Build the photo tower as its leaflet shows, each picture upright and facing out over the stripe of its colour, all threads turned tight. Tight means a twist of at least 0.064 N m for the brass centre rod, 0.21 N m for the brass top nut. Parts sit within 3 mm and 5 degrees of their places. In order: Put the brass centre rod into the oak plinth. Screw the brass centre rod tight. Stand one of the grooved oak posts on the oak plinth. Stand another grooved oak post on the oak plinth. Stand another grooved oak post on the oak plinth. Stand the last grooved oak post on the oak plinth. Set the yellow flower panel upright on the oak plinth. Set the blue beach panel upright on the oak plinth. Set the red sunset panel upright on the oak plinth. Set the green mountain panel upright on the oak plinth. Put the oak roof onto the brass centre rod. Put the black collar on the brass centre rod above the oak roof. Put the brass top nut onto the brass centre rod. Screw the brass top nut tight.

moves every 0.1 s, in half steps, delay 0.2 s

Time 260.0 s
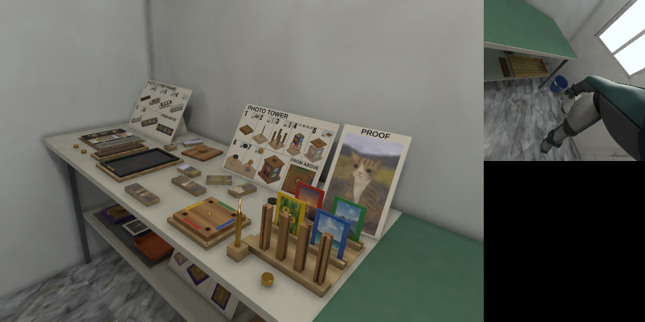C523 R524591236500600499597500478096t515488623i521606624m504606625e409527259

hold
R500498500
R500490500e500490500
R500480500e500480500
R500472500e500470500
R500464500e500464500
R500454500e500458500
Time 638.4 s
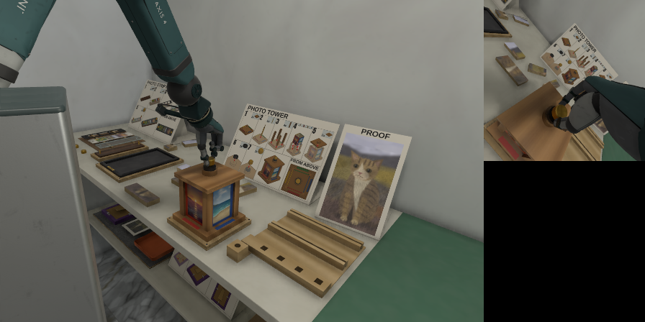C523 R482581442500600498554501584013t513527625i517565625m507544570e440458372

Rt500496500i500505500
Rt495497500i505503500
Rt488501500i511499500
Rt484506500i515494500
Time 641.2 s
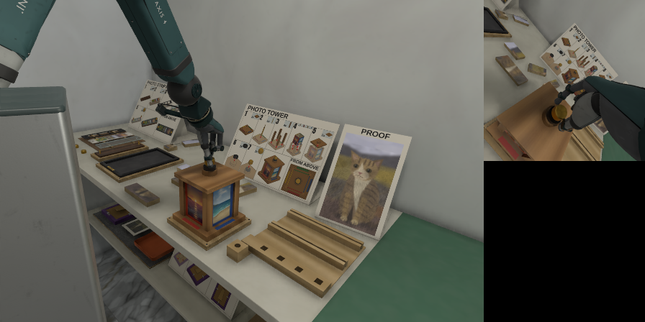C523 R482581442500600498554501584006t498532624i532560625m507544570e440458372

Rt510506500i494492498
Rt510506500
Rt511506499i494493497
Rt512507498i494493496
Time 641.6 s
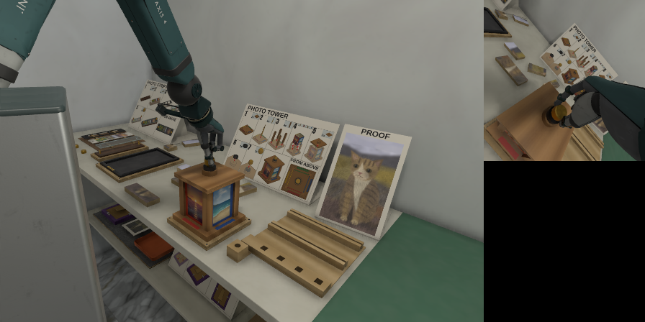C523 R482581442500600498554501584004t501533625i529559625m507544570e440458372

Rt513508497i493493496
Rt513509497i493492496
Rt512510497i493491497
Rt511511497i495490497
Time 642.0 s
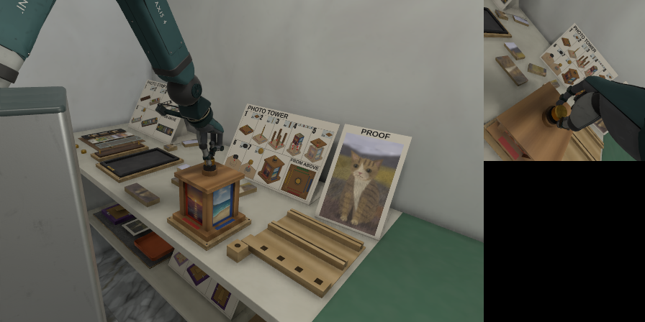C523 R482581442500600498554501584011t507528624i522563625m507544570e440458372

hold
Rt504509498i499492498
Rt501501499i499500499
Rt501495500i500505500
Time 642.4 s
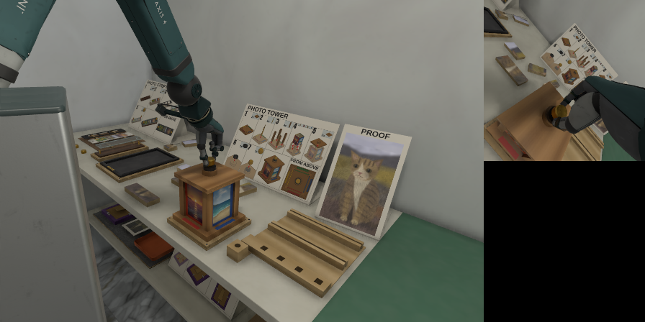C523 R482581442500600498554501584013t515527625i516565625m507544570e440458372

Ri500505500
hold
hold
hold
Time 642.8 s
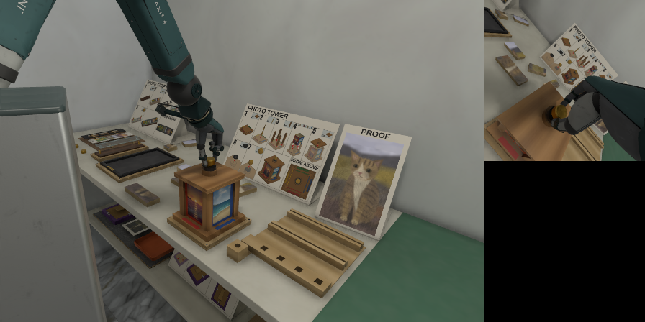C523 R482581442500600498554501584020t515523625i515569625m507544570e440458372

hold
Rt500501500m500499502
Ri500501501m499499504
hold
R500500500501502502500t500499500i500501500
R500500500504508505500
R501500497506514506500
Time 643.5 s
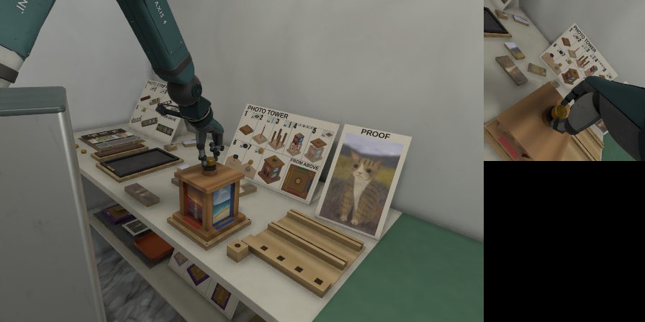C523 R482581442500600498555502584020t515523625i515572626m506543574e440458372

R501500497509518510500
R501500497509520510500
R501500497507516508500
R501500497506510505500
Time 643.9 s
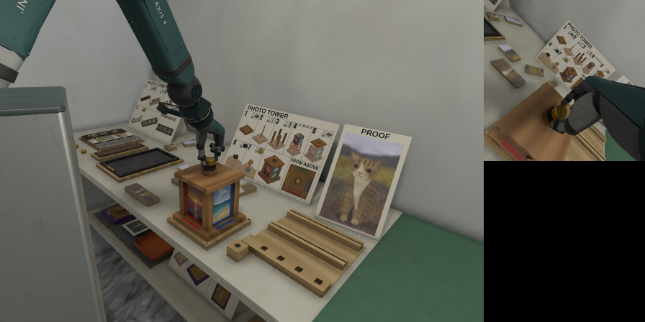C523 R482581442494600504564501576021t515522625i515572625m506543574e440458372

hold
R500500500500500500500
hold
hold
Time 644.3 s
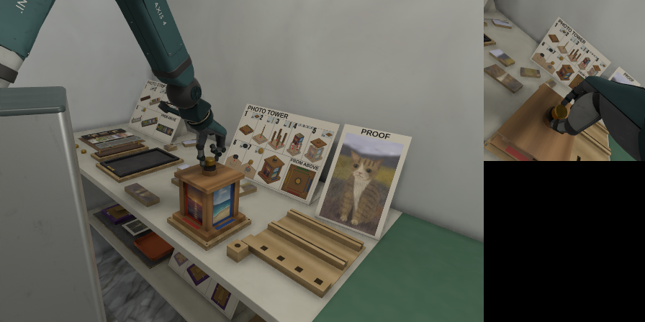C523 R482581442492599507568500574021t515522625i515572625m506543574e440458372

Rt500506500i500496500
hold
Ri500496500
Ri500496500
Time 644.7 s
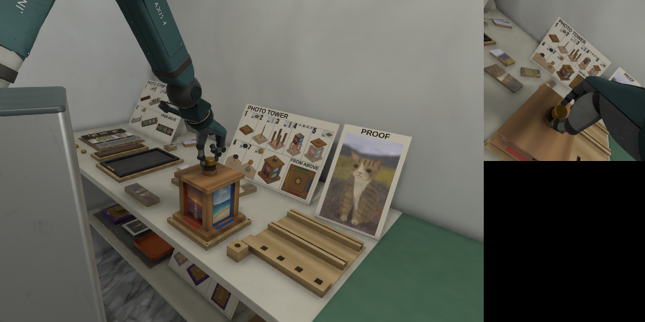C523 R482581442492599507567501574015t515526625i516569625m506543574e440458372

Rt500500499i500496500
Ri500496500
Rt500504499i500499499
Rt500508499i500495499m500500499
Rt501512498i501492498m500500497
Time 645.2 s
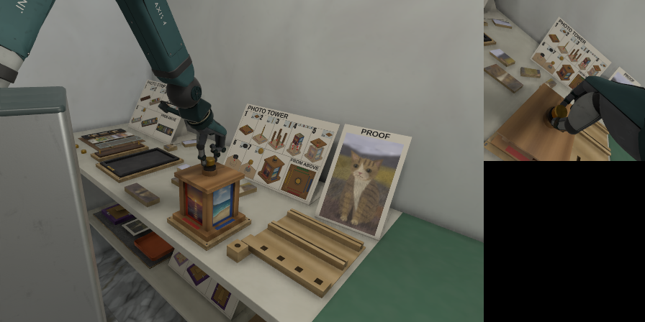C523 R482581442492599507567501574013t515527624i516566625m506543574e440458372

Ri501491498
Rt501511497i501490497m500500497
Rm500500497
Rm500500497
Rm500500497
hold
Rm500500497
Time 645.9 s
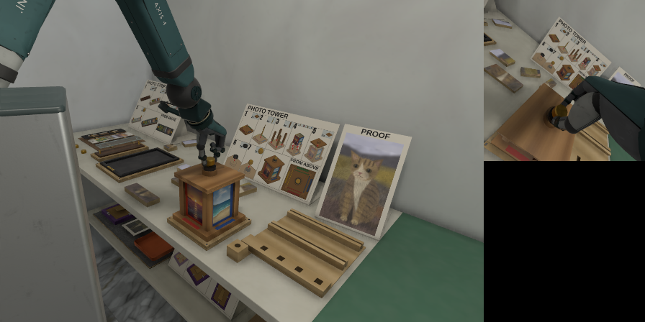C523 R482581442492599507567500574012t515528624i515565625m506544568e440458372

hold
Rm500500497
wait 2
Rt501506498i501494498m500500502
Rt500496500i500504500m500500503
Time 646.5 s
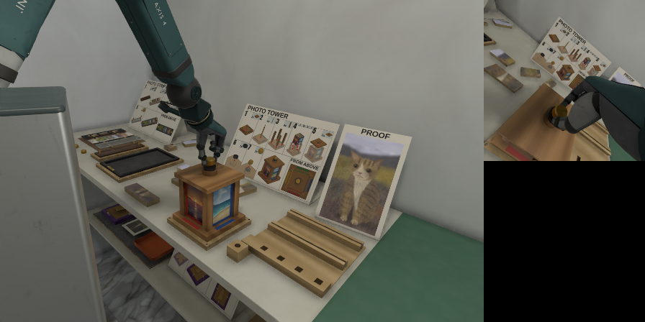C523 R482581442492599507567500574012t515527624i515565625m506544564e440458372

Rt498495500i501505500m500500504
Rt493497500i506503500m500500503
Rt487502500i512498500m500500503
Rt485507500i515494500
Rt489509500i511492500m500500502
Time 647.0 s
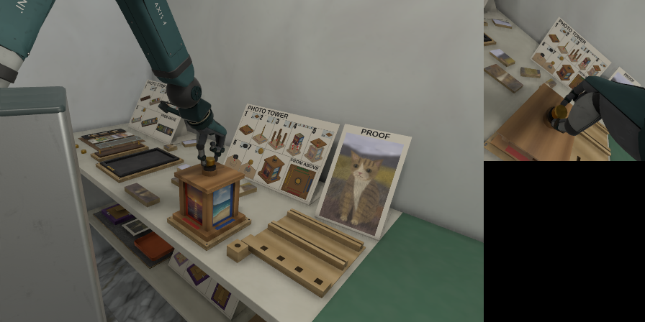C523 R482581442492599507567500574018t511523624i519569625m506543568e440458372

Rt497509500i503492499
Rt505511499i496489498
Rt509512499i493488497m500500501
Rt510507500i494491498
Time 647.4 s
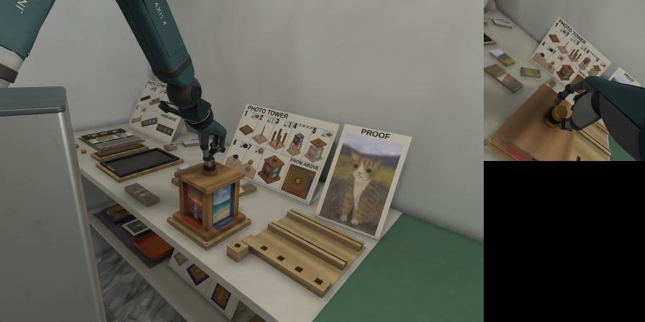C523 R482581442492599507567500574003t500533624i530559624m506543570e440458372

Rt510506500
Rt511507499i494493497
Rt512507498i494493496m500500501
Rt512508497i493493496
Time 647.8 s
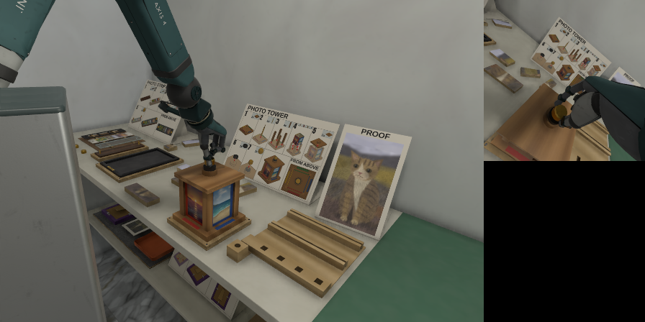C523 R482581442492599507567500574005t502532625i528560625m506543571e440458372

Rt513509497i493492497
Rt512510497i493491497
Rt512512497i495490497
hold
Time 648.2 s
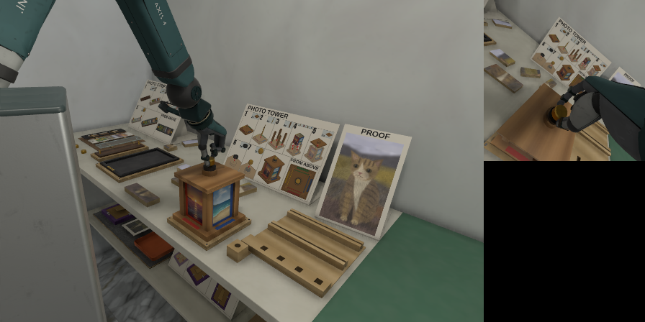C523 R482581442492599507567500574011t508528624i521563625m506543572e440458372

Rt505500499i498502500
Rt503497499i498505500
Rt502496499i499505500
Rt497497500i503503500
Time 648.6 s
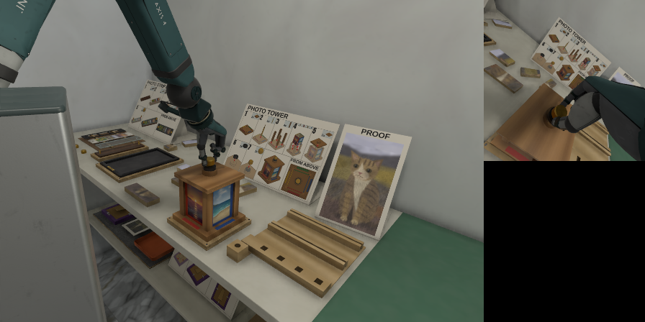C523 R482581442492599507567500574015t516526624i515567625m506543572e440458372

Rt489500500i510500500
Rt484505500i515495500
Rt484508500i514492500
Rt492509500i507492499
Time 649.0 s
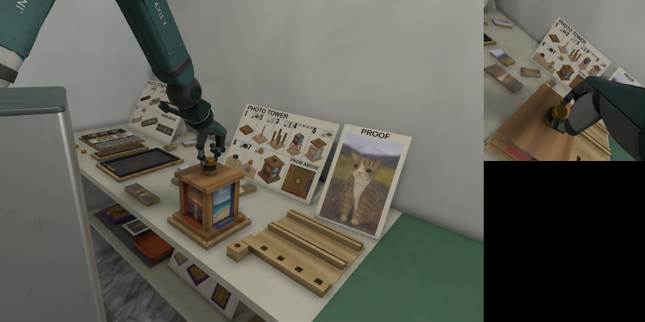C523 R482581442492599507567500574018t510523624i522569625m506543572e440458372

Rt502511499i499490498
Rt509513499i494488497
Rt511508500i494491498
Ri494492498
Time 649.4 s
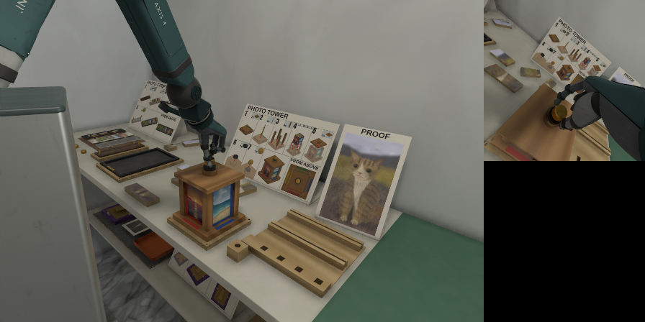C523 R482581442492599507567501574003t500534624i530559624m506543572e440458372

Rt510507499i494492497
Rt511507498i494492497
Rt512508497i493492496
Rt513509497i493492496
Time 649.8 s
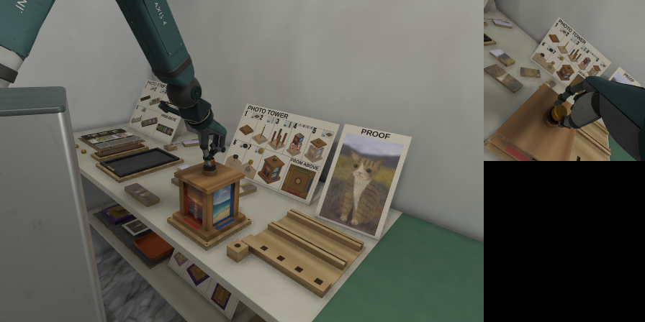C523 R482581442492599507567500574005t502532625i528560625m506543572e440458372

Rt513510497i493492496
Rt513511497i494491497
hold
Rt506501499i496501500
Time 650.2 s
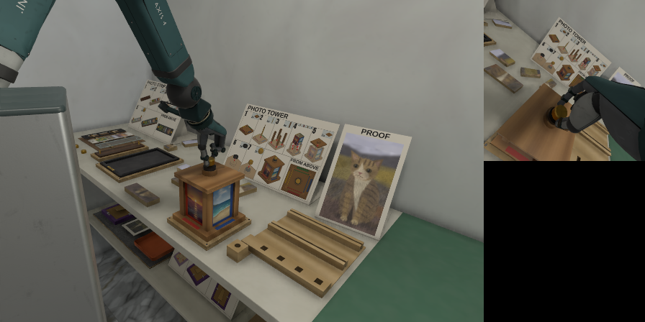C523 R482581442492599507567500574011t510527624i520564625m506543572e440458372

Rt504498499i498503500
Rt502496499i498505500
Rt499497500i501504500
Rt492499500i507501500
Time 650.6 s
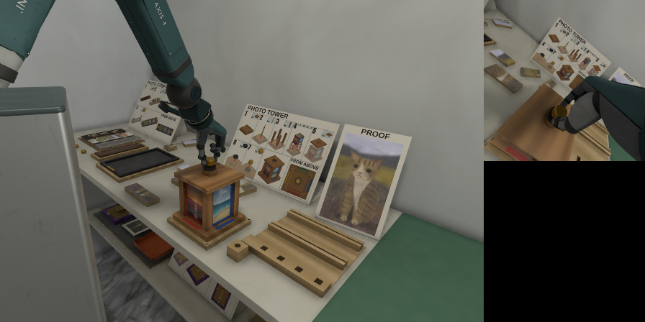C523 R482581442492599507567500574016t517525624i515568625m506543572e440458372

Rt485503500i513497500
Rt483507500i515493500
Rt488509500i510492500
Rt498510500i502491499
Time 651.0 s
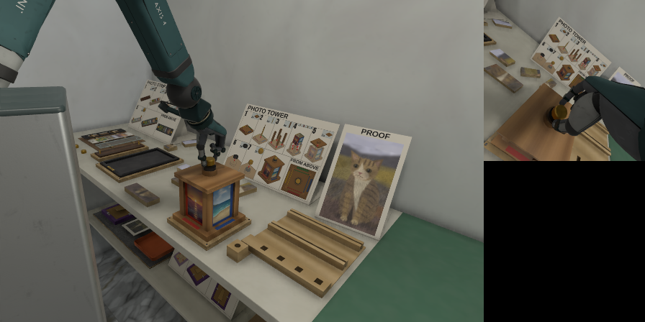C523 R482581442492599507567500574016t506525624i525568625m506543572e440458372

Rt506512499i495489497
Rt510512499i493488497
Rt510507500i494491498
Rt510506499i495492497
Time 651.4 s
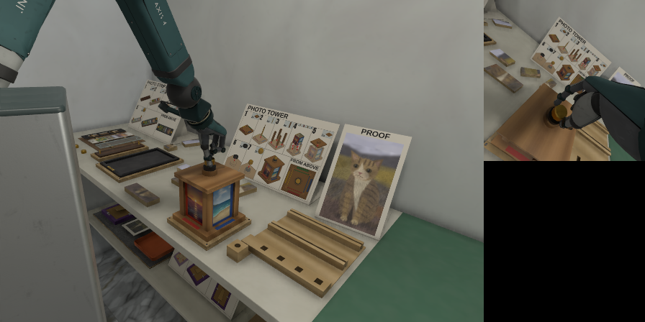C523 R482581442492599507567501574003t500534624i530559625m506543572e440458372

Rt511507499i494492497
Rt512507498i494492496
Rt513508497i493492496
Rt513509497i493492496
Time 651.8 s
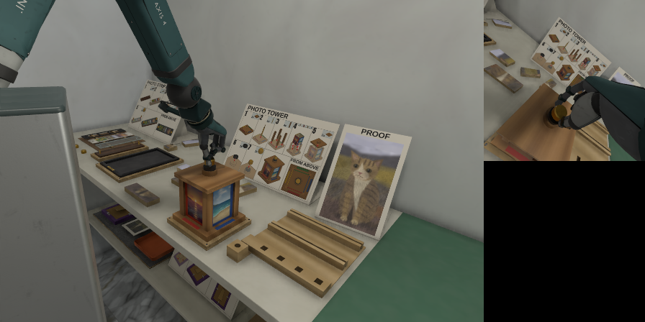C523 R482581442492599507567500574006t503531624i526561625m506543572e440458372

Rt513511497i494491497
Rt511512497i495490497
Rt510513496
Rt504500499i497502500
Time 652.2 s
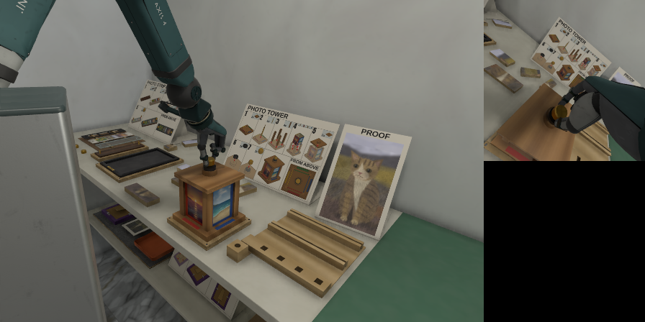C523 R482581442492599507567500574012t511527625i518564625m506543572e440458372

R502500499t503497499i499505500
Rt500496500
Rt495498500i505503500
Rt487501500i511499500
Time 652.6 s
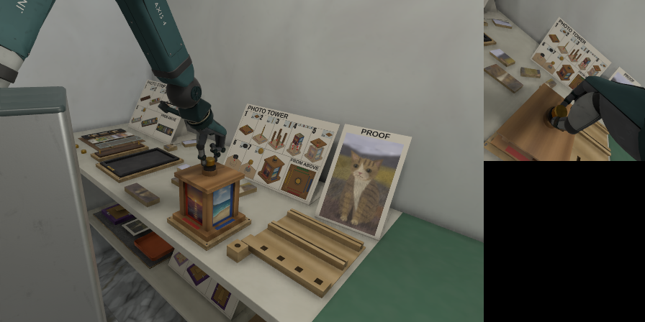C523 R482581442492599507567500574016t517525624i515568625m506543572e440458372

Rt483506500i515494500
Rt485508500i513492500
Rt494509500i505491499
Rt504511499i498490498
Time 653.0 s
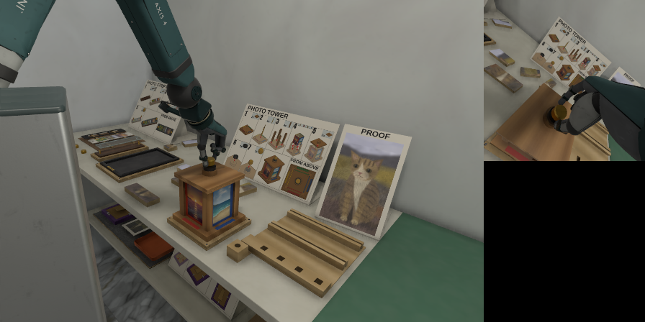C523 R482581442492599507568500574014t502526624i528566625m506543572e440458372

Rt509512499i493488497
Rt511508500i494491498
hold
Rt511507499i495492497
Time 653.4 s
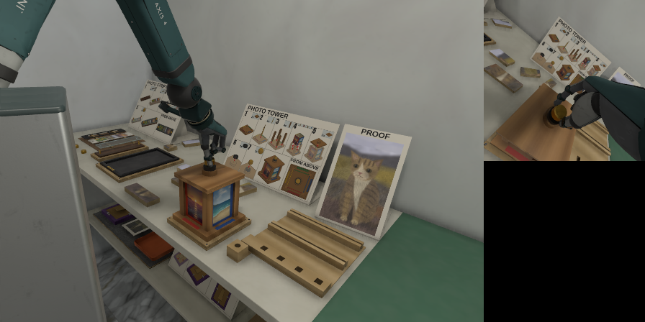C523 R482581442492599507568501574003t500534624i530559625m506543572e440458372

Rt511507498i493492496
Rt512508497i492492496
Rt513509497i492492496
Rt513510497i493491497
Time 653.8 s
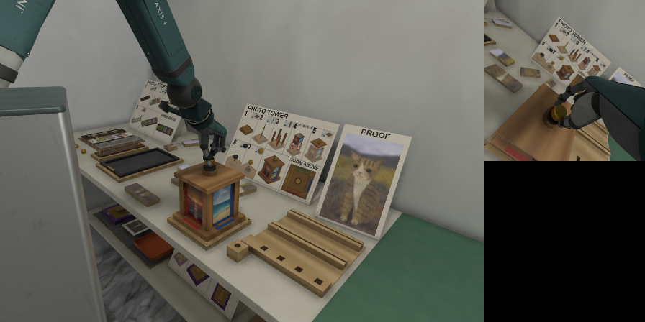C523 R482581442492599507567500574007t503530624i526561625m506543572e440458372

Rt513512497i495490497
hold
Rt506501500i498501500
Rt503498499i498504500
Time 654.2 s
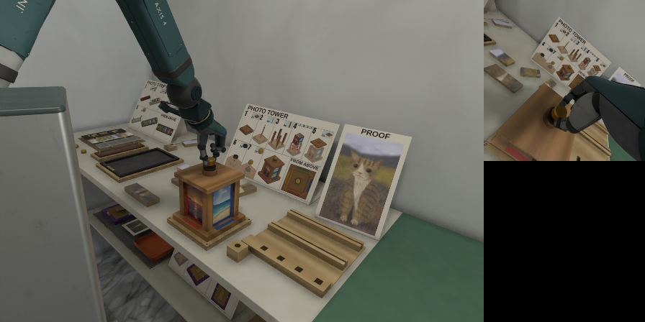C523 R482581442492599507567500574013t514527625i516565625m506543572e440458372

Rt502496499i499505500
Rt498497499i502504499
Rt490500500i508501500
Rt484504500i514496500
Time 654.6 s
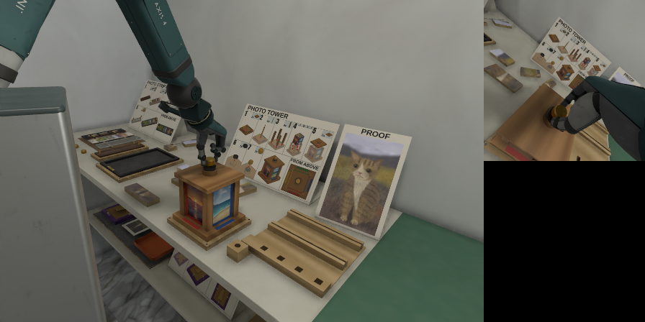C523 R482581442492599507567500574017t517524624i515569625m506543572e440458372

Rt484508500i515492500
Rt491509500i509492500
Rt500510500i501491499
Rt507512499i494489497
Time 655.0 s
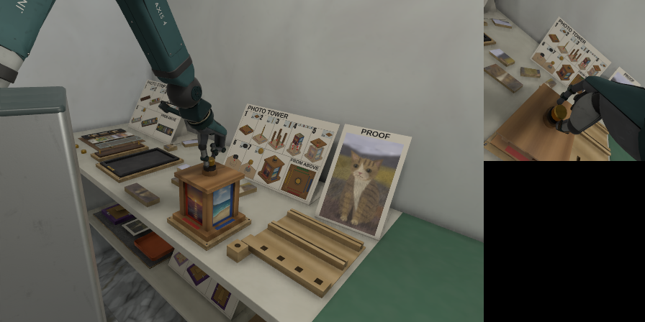C523 R482581442492599507568501574011t500528624i531564625m506543572e440458372

Rt509512499i493488497
Rt510507499i494491497
Rt510507499i494492497
Rt511507498
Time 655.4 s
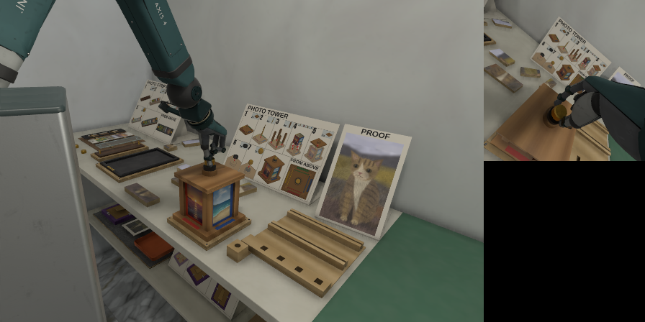C523 R482581442492599507568501574003t501534624i529559625m506543572e440458372

Rt512508498i493492496
Rt513508497i493492496
Rt513509497i492492496
Rt513511497i494491497
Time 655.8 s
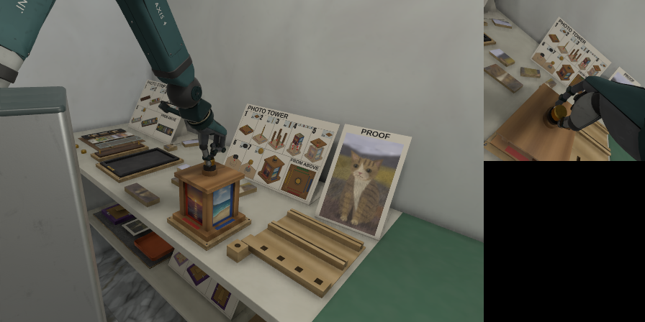C523 R482581442492599507567500574008t504530624i525562625m506543572e440458372

Rt511513497i496490497
hold
Rt504499499i498502500
Rt502497499i498505500
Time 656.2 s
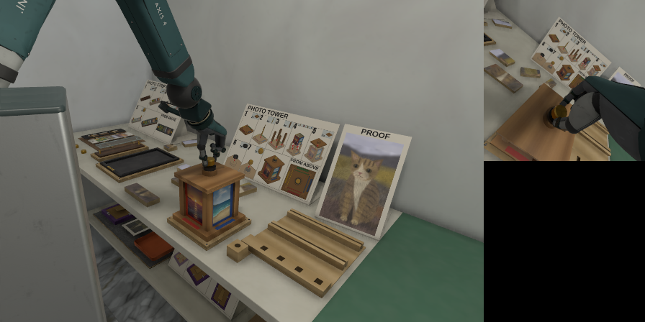C523 R482581442492599507567500574013t514527625i516565625m506543572e440458372

Rt500497499i499505500
Rt493498500i505503500
Rt486502500i512498500
Rt483507500i516494500
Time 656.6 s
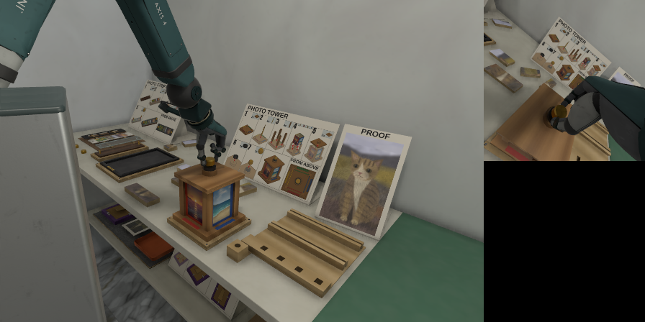C523 R482581442492599507567500574018t516524624i515569625m506543572e440458372

Rt487509500i512492500
Rt496510500i504491499
Rt505511500i496489498
Rt510512499i494488497
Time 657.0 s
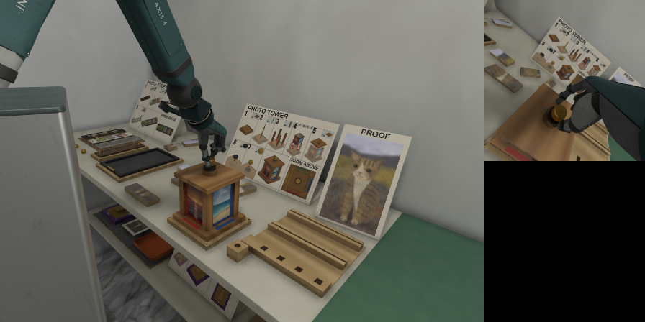C523 R482581442492599507568500574007t498531624i532562625m506543572e440458372

Rt511507500i495491498
Rt511507499i495492497
Rt511507499i494492497
Rt512507498i493492496
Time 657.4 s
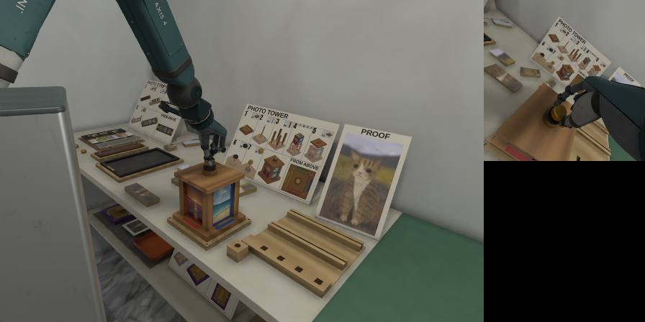C523 R483581442492599507568501574003t501533625i530559625m506543572e440458372

Rt512508497i492492496
Rt513509497i492492496
Rt513510497i493491497
Rt513512497i495490497
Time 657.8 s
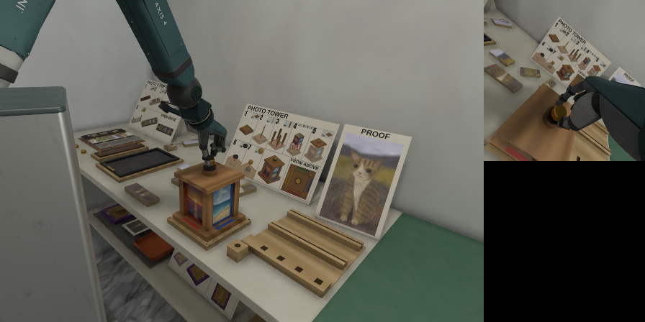C523 R482581442492599507567500574009t505529624i523563625m506543572e440458372

hold
Rt505500499i497501500
Rt502497499i498504500
Ri499505500
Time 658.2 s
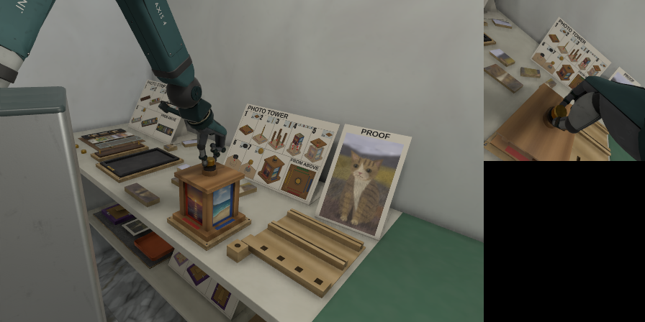C523 R482581442492599507567500574013t516526625i516565625m506543572e440458372

Rt496498500i503504500
Rt489501500i510500500
Rt484505500i515495500
Rt485508500i515492500
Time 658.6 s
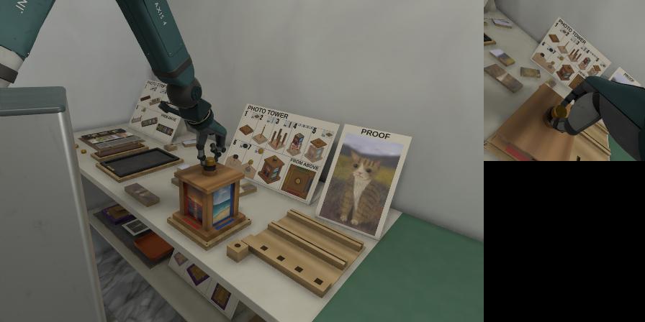C523 R482581442492599507567500574018t514524624i517570625m506543572e440458372

Rt492509500i507492499
Rt502510500i499490498
Rt508512499i493488497
Rt511508500
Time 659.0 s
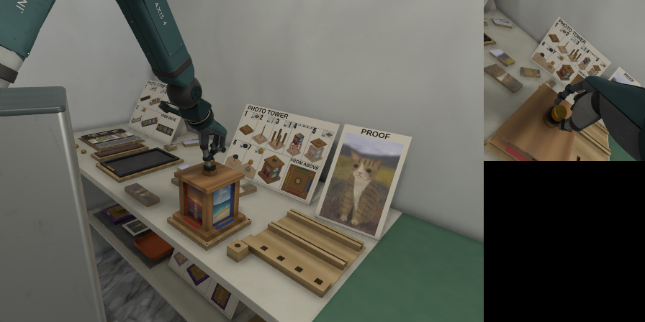C523 R482581442492599507568501574006t498531624i532561625m506543572e440458372

Rt510507499
Rt510507499i494492497
Rt511507498i493492496
Rt512507498i492493496
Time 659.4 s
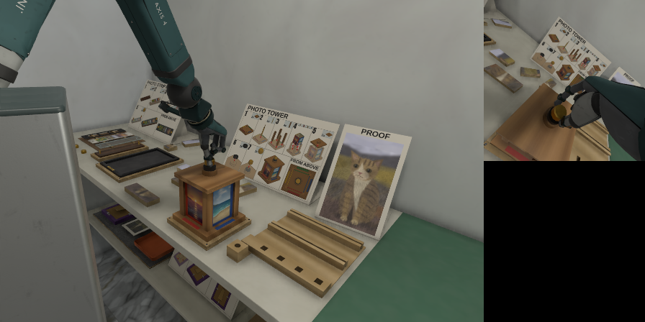C523 R482581442492599507568500574004t502533624i529560625m506543572e440458372

Rt513509497i492492496
Rt513510497i493492497
Rt513512497i495490497
Ri497490497
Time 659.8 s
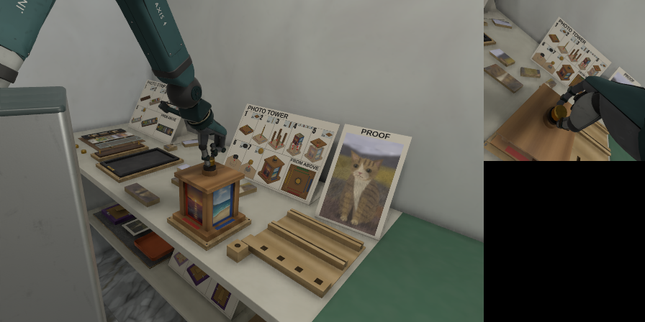C523 R482581442492599507567500574011t508527624i520564625m506543572e440458372

Rt506501499i497501500
Rt504499499i498503500
Rt503496499i499505500
Rt499497500i500504500
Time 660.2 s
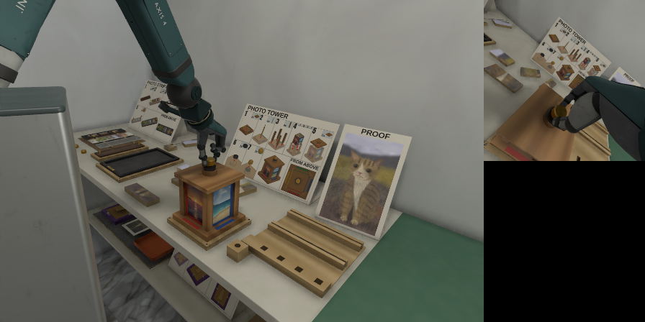C523 R482581442492599507567500574015t516526624i515566625m506543572e440458372

Rt492499500i507502500
Rt485503500i513497500
Rt483508500i515493500
Rt489509500i511492500
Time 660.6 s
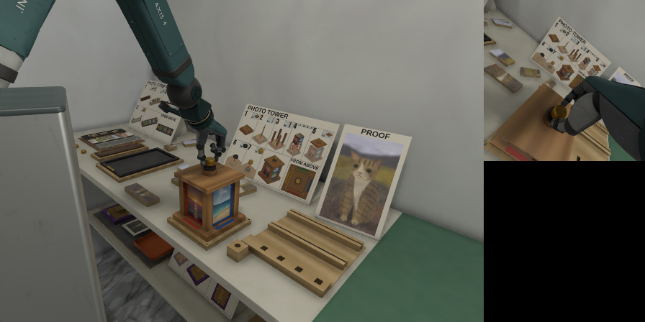C523 R482581442492599507568500574018t509524624i522569625m506543572e440458372

Rt498510500i502491499
Rt506512499i495489497
Rt510512499i493488497
Rt510507500i494491498
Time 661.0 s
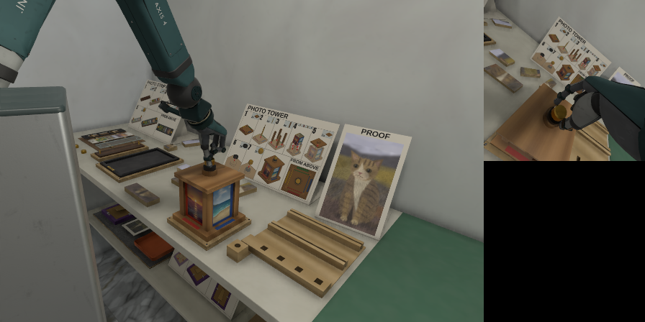C523 R482581442492599507568501574003t500533624i530559625m506543572e440458372

Rt511506499i495492497
Ri494492497
Rt512507498i494492496
Rt513508497i493492496
